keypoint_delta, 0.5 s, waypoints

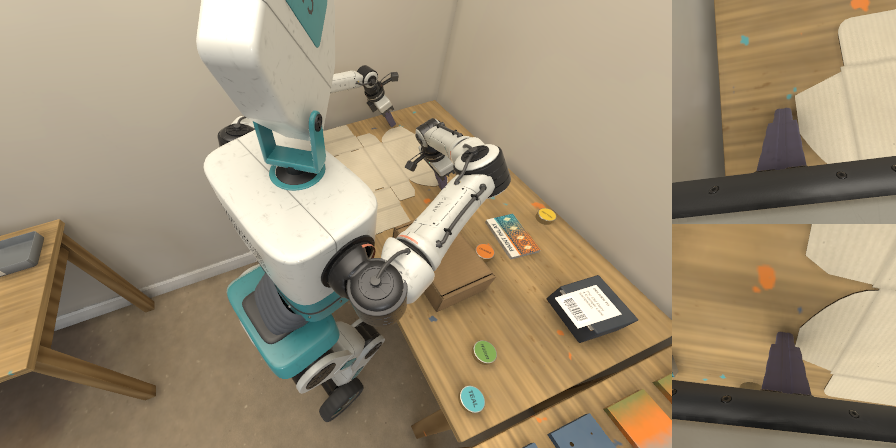R 322 779 736, 37 92 10, -34 3 94, 0. L 188 778 1099, 43 88 20, 36 4 -93, 0. Base. Camera 794, -4 80 60, 100 6 0

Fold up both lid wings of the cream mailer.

R497502508502500495499500504 L505493488501502492498502500 B500500500
